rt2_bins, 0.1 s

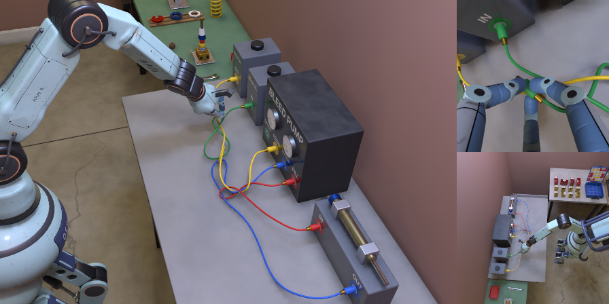R 543 283 943, 47 34 -82, -57 -59 -57, 13, tips 0 -17 147, 9 -1 146, -15 6 149. Base. Camera 363 -894 1931, 13 70 -70, 99 -17 1

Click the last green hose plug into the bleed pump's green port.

0 131 119 127 127 124 115 255 128 128 128 128 128 128 128 128 128 128 128 128
